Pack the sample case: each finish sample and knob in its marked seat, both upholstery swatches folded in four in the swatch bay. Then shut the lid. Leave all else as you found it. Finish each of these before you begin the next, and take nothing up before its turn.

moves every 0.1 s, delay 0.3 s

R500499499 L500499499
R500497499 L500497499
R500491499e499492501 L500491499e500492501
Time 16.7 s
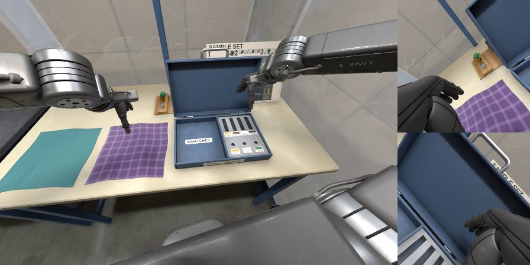C551 R543579353500600500474500597080t513490603i518589604m503590605r489590602l476588586e603512283 L446574321500600500526500403080t513510603i518411604m503410605r489410602l476412586e390515256 E485551

R500482498e499483501 L500483499e500484501
R499474498e499475501 L499474498e500476500
R499468498e499472500 L499468498e500473499
R500469499e499472500 L500469498e500473499
R500470499e499473500 L500471499e501474500
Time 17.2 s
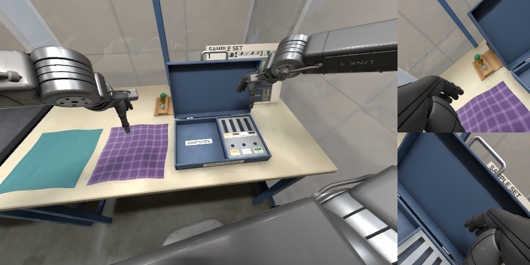C551 R543579353500600500474500597080t513490603i518589604m503590605r489590602l476588586e603513282 L446573321500600500526500403080t513510603i518411604m503410605r489410602l476412586e390516255 E485551

R500474499e499475501 L500474499e500475501
R500474499e499475501 L500475499e500475501
R500476499e499475502 L500476499e500475501
R500475499e499474501 L500475499e500475501
R500478498e499475502 L500478499e500476502
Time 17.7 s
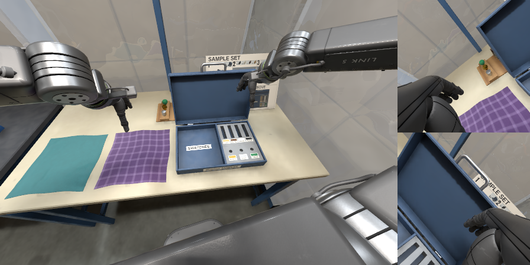C551 R543577353500600500474500597080t513490603i518589604m503590605r489590602l476588586e603513282 L446572321500600500526500403080t513510603i518411604m503410605r489410602l476412586e390516255 E485551

R500483498e499479503 L499484499e500480502
hold
R499497499
L500499499
hold
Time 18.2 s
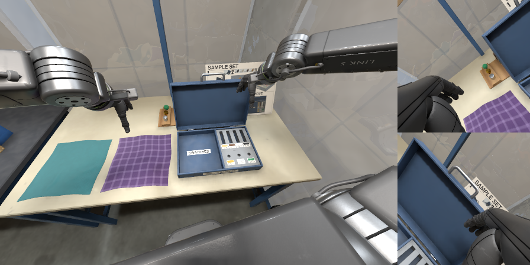C551 R543579353500600500474500597080t513490603i518589604m503590605r489590602l476588586e603513282 L446574321500600500526500403080t513510603i518411604m503410605r489410602l476412586e390516255 E485551

hold
hold
R499500497499501503500
R494502494496505511500
R487506490491512525500e512515498
R479506486484520540500e518524496
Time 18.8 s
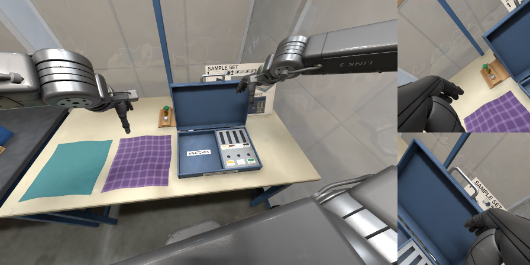C551 R543579353500600500474500597080t513490603i518589604m503590605r489590602l476588586e603512283 L446574321500600500526500403080t513510603i518411604m503410605r489410602l476412586e390515256 E485551

R471503483476528556500e524535493
R466494484468536570500e529549491 L500499498
R467483489458543582500e530562489
R475472498447547593500e528573487
R490467510436549602500e522582485
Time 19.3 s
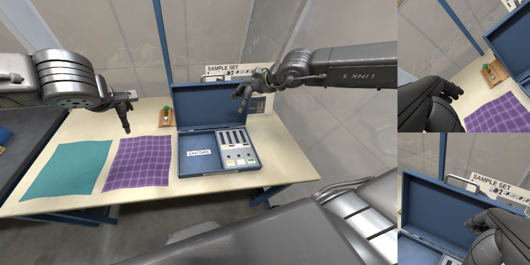C551 R533581348448584487496514599080t513490603i518589604m503590605r489590602l476588586e609520281 L446574321500600500526500403080t513510603i518411604m503410605r489410602l476412586e390515256 E485551

R509473522427549609500
R526492529419546613500e505598483
R535519529414541616500e493601483
R532550521412536616500e481598484
R516575507414532613500e470593485
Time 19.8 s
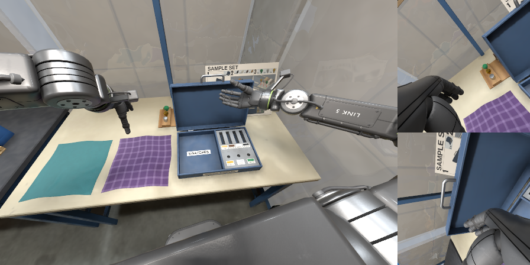C551 R526566353415458532478583552080t513490603i518589604m503590605r489590602l476588586e620550275 L446574321500600500526500403080t513510603i518411604m503410605r489410602l476412586e390515256 E485551

R493590490416528605500e461585488
R468592472420524595500e455575490
R449583458426520583500e453563492
R439566450433517569500e453551494
R439548448442513554500e457540496
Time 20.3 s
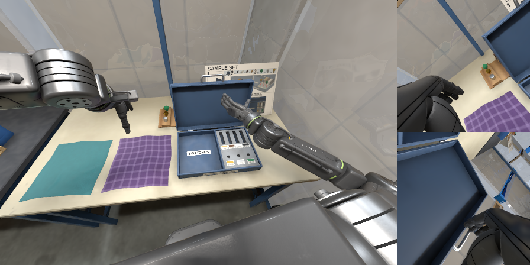C551 R537593360520510598402493521080t513490603i518589604m503590605r489590602l476588586e612592268 L446574321500600500526500403080t513510603i518411604m503410605r489410602l476412586e390515256 E485551

R446531453453509541500e464530497
R459518462466506528500e473520498
R474509475479503517500
R488503488489501508500
R496500495
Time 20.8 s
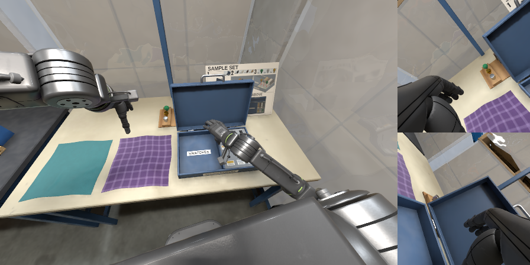C551 R512620339488588546442457569080t513490603i518589604m503590605r489590602l476588586e593614265 L446574321500600500526500403080t513510603i518411604m503410605r489410602l476412586e390515256 E485551

hold
hold
hold
hold
hold
R501499499
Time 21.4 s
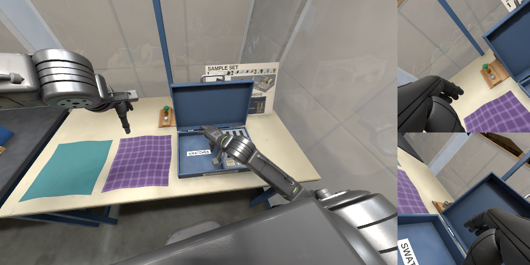C551 R507622334479592533447461575080t513490603i518589604m503590605r489590602l476588586e589617265 L446574321500600500526500403080t513510603i518411604m503410605r489410602l476412586e390515256 E485551

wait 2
R500499499
L499500499
L497504497498502499500
L493510495494505496500e487518496
L487518492489510493500e478530492
L480525488486514490500e471542486
L472531484486517487500e467551476
L464536479487519484500e466557465
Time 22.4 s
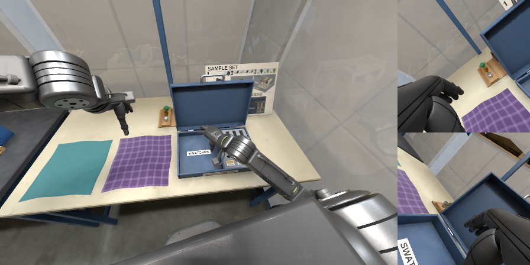C551 R507622334479592533447461575080t513490603i518589604m503590605r489590602l476588586e588617265 L444576320502600496523495403080t513510603i518411604m503410605r489410602l476412586e388517255 E485551

L455540475490520482500e468560453
L447543470495520482500e474558443
L440544464500518483500e481549433
L434543458505515486500e488538425
L431539453508511491500e497526424
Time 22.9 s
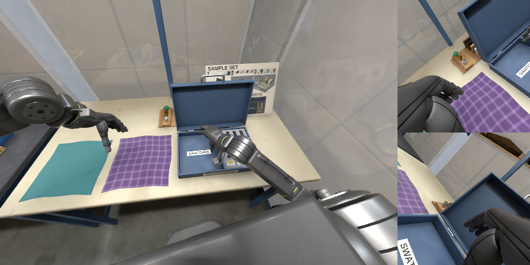C551 R507622334479592533447461575080t513490603i518589604m503590605r489590602l476588586e589617265 L431591312519595474493475404080t513510603i518411604m503410605r489410602l476412586e375538243 E485551

L432535450510508496500e504515427
Re499499501 L435528449511505501500e509504434
L442521452510504504500e512496444
L452515457508503506500e513491456
L464509467506502506500e511491469
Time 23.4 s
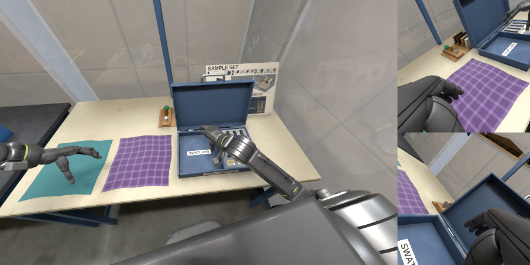C551 R507621334479592533447461575080t513490603i518589604m503590605r489590602l476588586e589617266 L403608294530592477471486405080t513510603i518411604m503410605r489410602l476412586e371554212 E485551

L478505479503501505500e507492482
L490501490
hold
L501499499
hold
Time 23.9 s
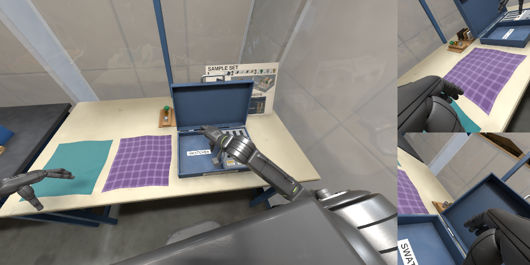C551 R507622335479592533447461575080t513490603i518589604m503590605r489590602l476588586e589617266 L385614280524596486469494405080t513510603i518411604m503410605r489410602l476412586e375552194 E485551

hold
hold
hold
L502499499
hold
L502498499
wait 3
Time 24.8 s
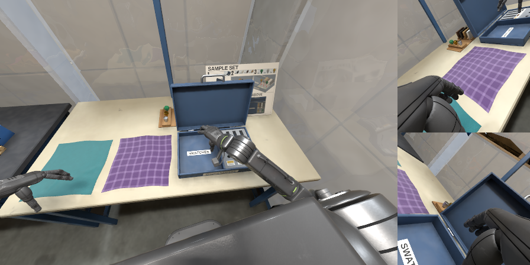C551 R507622335479592533447461575080t513490603i518589604m503590605r489590602l476588586e589617265 L384614279523596486469493405080t513510603i518411604m503410605r489410602l476412586e375551193 E485551

B500500499
B503501493
B507503481
B512505468
B517506456
B521507446
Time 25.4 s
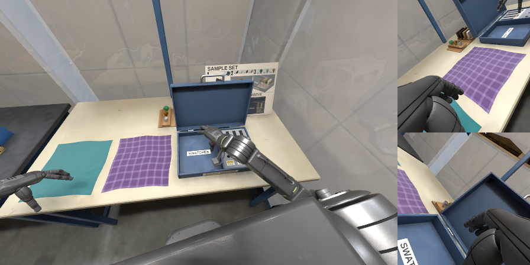C551 R507622335479592533447461575080t513490603i518589604m503590605r489590602l476588586e589617266 L385614279523596486469494405080t513510603i518411604m503410605r489410602l476412586e375551194 E485551

B524508438
B527508431
B529509427
B529509424
B529509424
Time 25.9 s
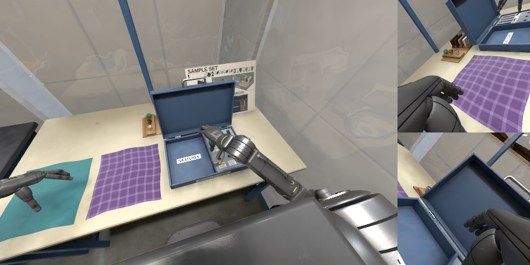C551 R507622335479592533447461575080t513490603i518589604m503590605r489590602l476588586e589617266 L385614279523596486469494405080t513510603i518411604m503410605r489410602l476412586e375551193 E485551

B529509426
B527509431
B524508437
B521507445
B517506455
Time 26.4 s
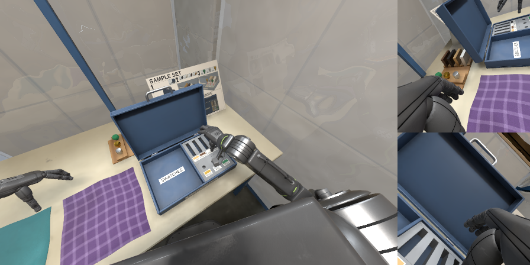C551 R508622335479592533447461575080t513490603i518589604m503590605r489590602l476588586e589617266 L385614279523596486469493405080t513510603i518411604m503410605r489410602l476412586e375551193 E485551

B512505467
B508503480
B503501492
hold
hold
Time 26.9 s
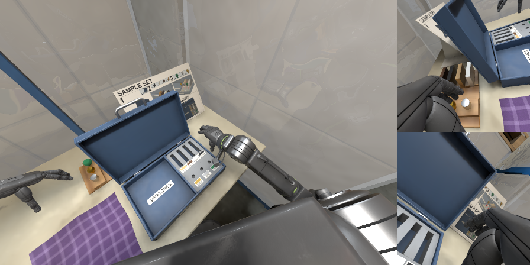C551 R508622334479592533447461575080t513490603i518589604m503590605r489590602l476588586e589617265 L385614279523596486469493405080t513510603i518411604m503410605r489410602l476412586e376551192 E485551

hold
hold
hold
hold
hold
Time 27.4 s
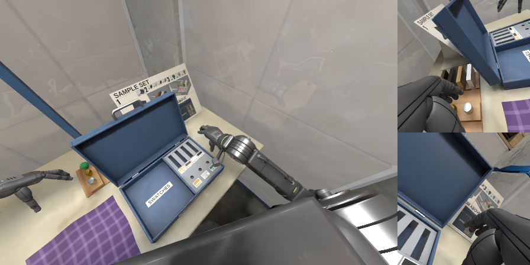C551 R507622335479592533447461575080t513490603i518589604m503590605r489590602l476588586e589617266 L385614279523596486469494405080t513510603i518411604m503410605r489410602l476412586e375551193 E485551

hold
Li499500500m500506500r500501500
Li498500500m500528495r500517501l501507503
Li496500500m501547477r501544490l503531505
Li496500500m502543464r502553464l506551488
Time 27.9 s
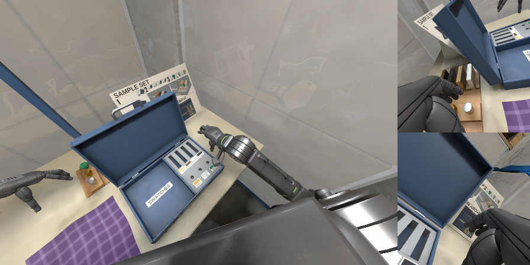C551 R507622335479592533447461575080t513490603i518589604m503590605r489590602l476588586e589617266 L385614279523596486469493405080t513510603i518411604m503410605r489410602l476412586e375551193 E485551

Lm502524467r502537456l505546464
Lm502507481r501513467l505522461
Lm500502493r501501488l501503476
Lm500500495l500500494
Lr500500498l500500498 E502500
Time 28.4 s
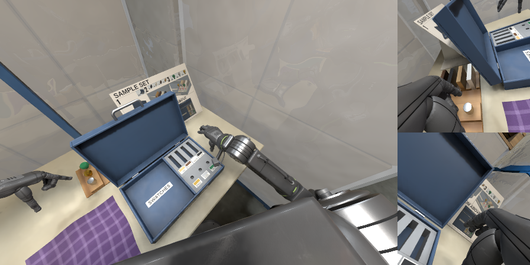C551 R507622335479592533447461575080t513490603i518589604m503590605r489590602l476588586e589617266 L385614279523596486469493405061t513510603i513412604m505462572r491466571l482464575e375551193 E485551

Lr500499497l500500498 E519501
Ll500500499 E548504
Ll500500499 E581506
Lr500500499 E602508
E606508
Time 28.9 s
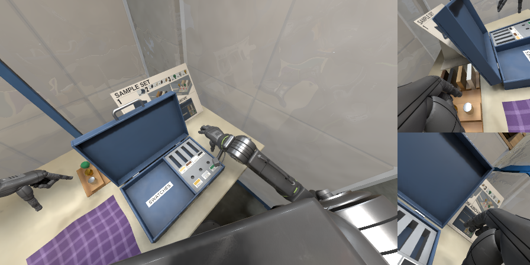C551 R509622334480592533449461576080t513490603i518589604m503590605r489590602l476588586e590617264 L386614281523596485467493406060t513511603i513412604m505463563r492467557l482467551e375551195 E486551

E589507
E557504
hold
hold
hold
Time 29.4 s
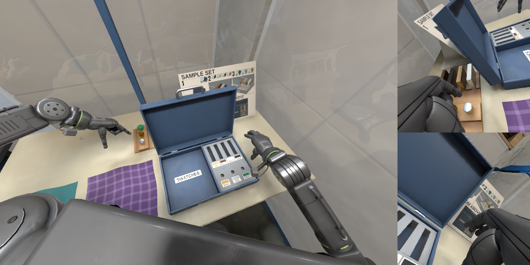C553 R557621318498592539490461592080t513490603i518589604m503590605r489590602l476588586e595616218 L422613328513596477427493432060t513511603i513412604m505463562r492466556l482467550e373551257 E513553

hold
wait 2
L509501506500502500500
L518503513500504499500
L530506523499508498500
L538509530498511497500
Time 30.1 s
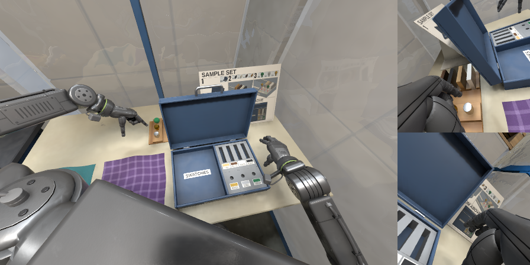C553 R565621312502592539499461592080t513490603i518589604m503590605r489590602l476588586e593616209 L432613335511596475421493439060t513511603i513412604m505463562r492466556l482467550e376550270 E519553

L544511535498515497500
L547512536498517497500
L549512535498519496500
L550513533498519496500
L551515530499517496500
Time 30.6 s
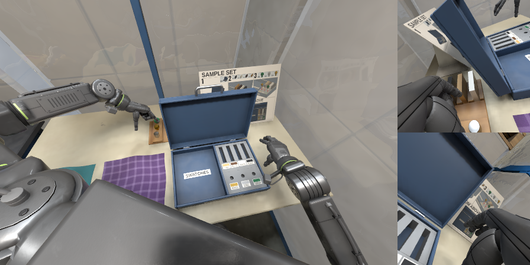C553 R565621312502592539499461592080t513490603i518589604m503590605r489590602l476588586e593616209 L444616346511595472414495450060t513511603i513412604m505463562r492466556l482467550e382555286 E519553

L549517525499515497500e550517544
L541518516499511497500e541514531
L530516507500508498500
L517511501
hold
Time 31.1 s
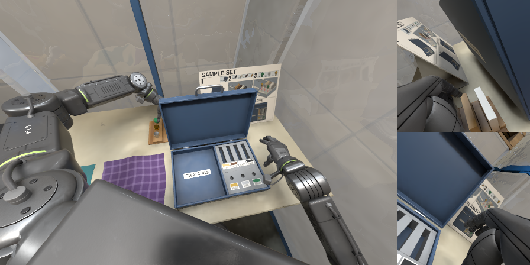C553 R565621312502592539499461592080t513490603i518589604m503590605r489590602l476588586e593616209 L465622359508594465403498475060t513511603i513412604m505463562r492466556l482467550e401564310 E519553

L502501499
hold
hold
hold
hold
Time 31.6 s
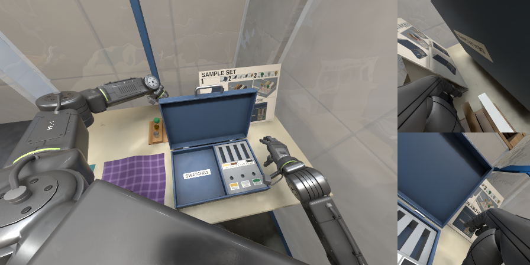C553 R565621312502592539499461592080t513490603i518589604m503590605r489590602l476588586e593616208 L473627361507593465402500482060t513511603i513412604m505463562r492466556l482467550e409567315 E519553

hold
L499499499
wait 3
L501505498
L501511497
L501514497
L500513498
L500512499
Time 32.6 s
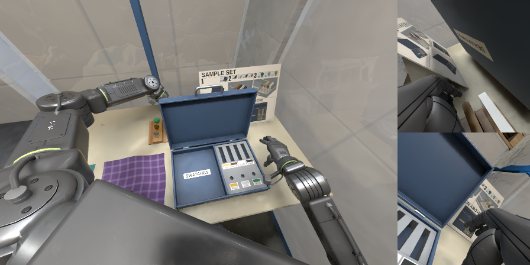C553 R565621312502592539499461592080t513490603i518589604m503590605r489590602l476588586e593616209 L473628362507593465402500482060t513511603i513412604m505463562r492466556l482467550e409567315 E519553

L500510499
L501507499
hold
hold
hold
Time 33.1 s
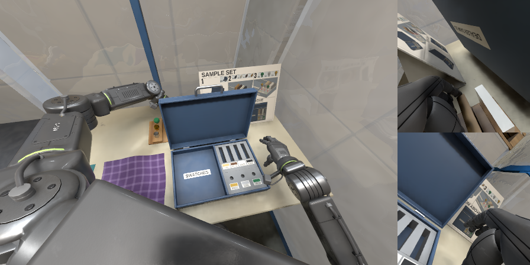C553 R565621312502592539499461592080t513490603i518589604m503590605r489590602l476588586e593616209 L473634361507593465402500482060t513511603i513412604m505463562r492466556l482467550e410570315 E519553

Lt500497501i499500500
Lt500495501
hold
Lt500497501i501505502
Lt500491502i501514503m500500498r500500498l500499498
Lt500483503i501521504m500500497l501500498
L500497499t500480503i500520503r500500497l501500498
L498489499500499500500t500477503i500522502m500500497l501500498
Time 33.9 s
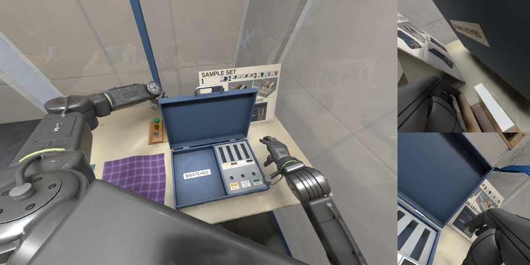C553 R565621312502592539499461592080t513490603i518589604m503590605r489590602l476588586e593616209 L473634361507593465402500482057t513507604i512412604m505463562r492466556l482467550e411571315 E519553

L495478498500498500500t500477503r500500498l500500498
L483471495500494500500m500500497r500500498l500500498
L470469491500488500500t501477503i501520502r500500498l500500498
L461471486500483500500
L458475480500481500500m500500498r500500498l500500498
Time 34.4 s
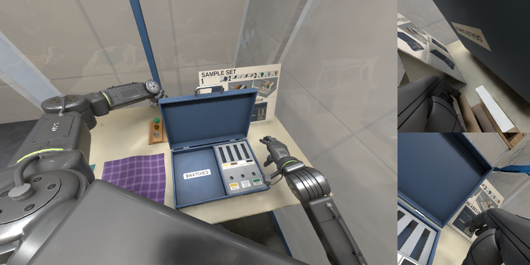C553 R565621312502592539499461592080t513490603i518589604m503590605r489590602l476588586e593616208 L472631361507593465402500481054t512507604i512418606m505463558r492466552l483467547e409569314 E519553

L461479476500480500500
L465483472499479500500
L468486470499479500500m500500498r499499498l500499499
L470488468499479500500
L470490466500479500500
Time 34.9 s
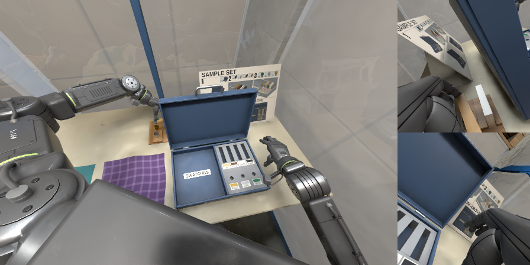C553 R565621312502592539499461592080t513490603i518589604m503590605r489590602l476588586e593616209 L458620356515594468409500458054t513507604i513418606m505463555r492466549l482467544e392561301 E519553

L469491464500479500500
L467492461500480500500e480480441
L467491461500481499500e485482440
L471493465499485499500
L477494472499489500500
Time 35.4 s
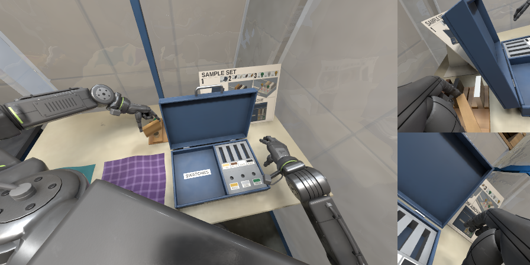C553 R565621312502592539499461592080t513490603i518589604m503590605r489590602l476588586e593616209 L444615342524594474427500432054t513507604i513418606m505463553r491466548l482466543e379553279 E519553

L487497483
L494498492
hold
hold
hold
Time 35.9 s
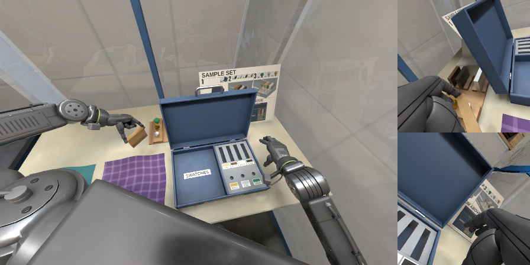C553 R565621312502592539499461592080t513490603i518589604m503590605r489590602l476588586e593616209 L433613330529593480443500418054t513507604i513418606m505463553r491466548l482466543e375547258 E519553

hold
B499498500
B496493500
B492484500
B488476500
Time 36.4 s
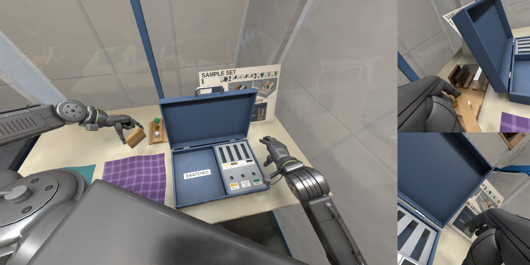C553 R565621312502592539499461592080t513490603i518589604m503590605r489590602l476588586e593616209 L432613329529593479443499418054t513507604i513418606m505463553r491466548l482466543e374546258 E519553

Lt502477503i500519502m500499499r500499499l500499500 B484468501
B480461501
B477455500
B475450500
B473445501
